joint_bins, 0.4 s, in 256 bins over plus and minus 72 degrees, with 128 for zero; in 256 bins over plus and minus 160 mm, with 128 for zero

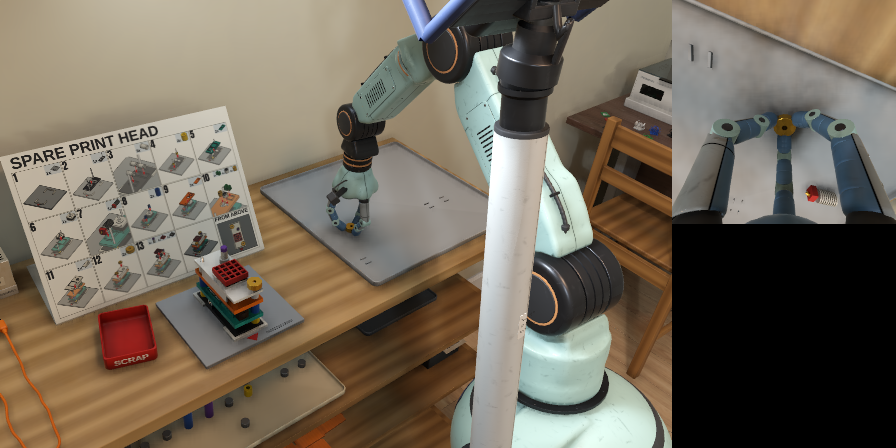R joints 7 31 99 2 41 2, 488 -65 19, -1 0 -100, 98 -19 -1, 19, tips 0 -17 146, 16 9 146, -15 9 146. Torso joints 251. Base. Camera -354 725 826, 61 -54 -57, -63 -77 6

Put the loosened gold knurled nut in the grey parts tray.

128 128 128 128 129 128 39 128 115 133 141 137 134 115 136 134 128 128 128 128
